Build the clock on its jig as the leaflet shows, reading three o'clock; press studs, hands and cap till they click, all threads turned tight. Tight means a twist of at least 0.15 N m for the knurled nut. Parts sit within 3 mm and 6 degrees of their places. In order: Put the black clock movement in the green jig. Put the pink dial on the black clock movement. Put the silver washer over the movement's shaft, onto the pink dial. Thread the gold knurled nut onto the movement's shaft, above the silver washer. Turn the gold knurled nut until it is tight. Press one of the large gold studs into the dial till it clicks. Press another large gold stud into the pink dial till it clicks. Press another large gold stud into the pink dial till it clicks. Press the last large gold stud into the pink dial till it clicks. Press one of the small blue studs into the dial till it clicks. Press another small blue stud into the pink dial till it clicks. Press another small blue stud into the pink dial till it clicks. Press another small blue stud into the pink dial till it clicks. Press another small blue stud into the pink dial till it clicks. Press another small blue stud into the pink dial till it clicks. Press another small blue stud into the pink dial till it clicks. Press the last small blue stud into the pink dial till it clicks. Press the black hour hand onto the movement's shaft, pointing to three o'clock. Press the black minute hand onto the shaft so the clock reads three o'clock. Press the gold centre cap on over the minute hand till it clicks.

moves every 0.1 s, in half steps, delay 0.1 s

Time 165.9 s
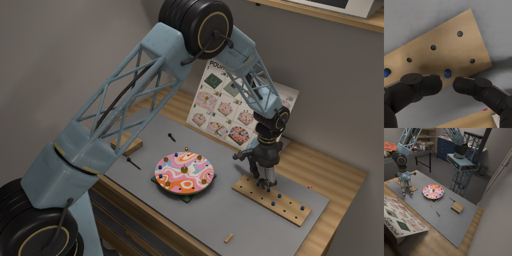C536 R564716470499600499465501594013t500480658i530625657m500517660r470624657e504561422

R500520500
R500522500
R500518500
R500510500
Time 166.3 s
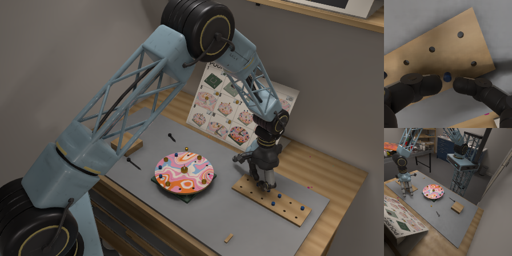C536 R564720470499600499465501594013t500480658i530625657m500517660r470624657e505563423

hold
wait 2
Rt500504500m500497500
Rt500505500m500495500
Rt500505500
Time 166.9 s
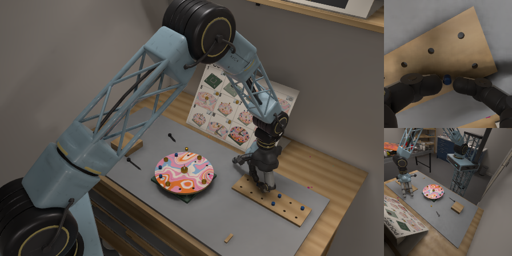C536 R564721470499600499465501594012t500481658i530625657m500516660r470624657e505564423

Rt500504500m500495500
Rt500499500m500499500
Rt500502498i500498502m500495497r500498502
R500492500i500495505r500496503
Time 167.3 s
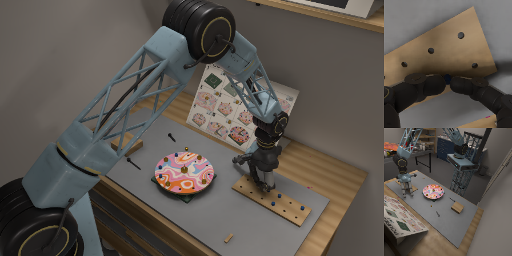C536 R564721470500600499465501594005t500484659i530625657m500513661r470624657e505563423

R500478500t500503498i500493506m500495498r500495504
R493458503t500504498m500494498r500495504
R483444508m500493497r500496503
R461440519t500505497i500496503r500496503
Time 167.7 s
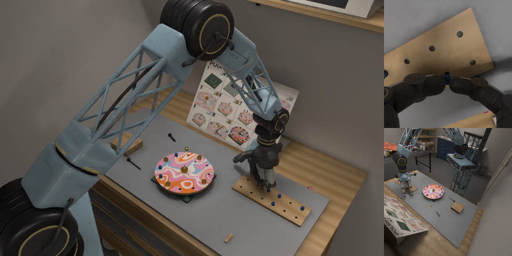C536 R563717470500600499465500594004t500484658i530618662m500512660r470619661e504561422

R437446533t500506497i500495503m500492496r500496504
R416462542i500495504m500491495r500496503
R406478547t500507496i500495503m500490494r500493505
R403490548i500495503m500489494r500495503
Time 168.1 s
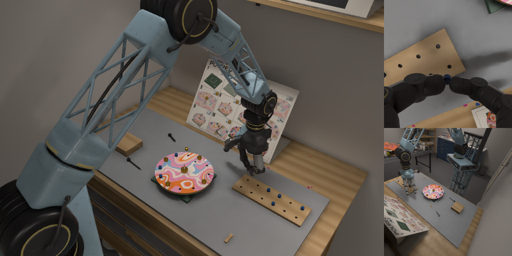C536 R552706476500600500465500594004t500484658i530613666m500512660r470615665e494552422

R404496549t500508496r500495503e443484531
R404498549t500508495i500497502m500488493r500496503
R403500548t500509495i500497502m500487493r500496503
R404500546i500496502m500486492r500496502
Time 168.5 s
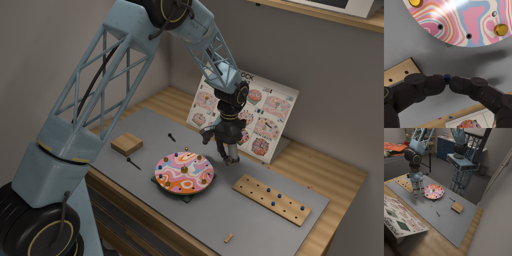C536 R532705486500600499465501594004t500484658i530608669m500512660r470608669e482548428

R404500546
R407504549t500510494i500496502m500485491r500497502
R412510545i500497502m500484491r500497502
R432520534
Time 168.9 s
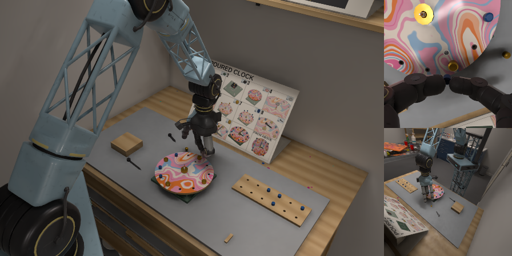C536 R512705496500600499465501594004t500484658i530604671m500512660r470604671e472547434

R459528518t500512493i500496502m500483490r500496502
R484526506i500496502m500482489r500496502
R496514502
Rt500513492i500496502m500481488r500496502
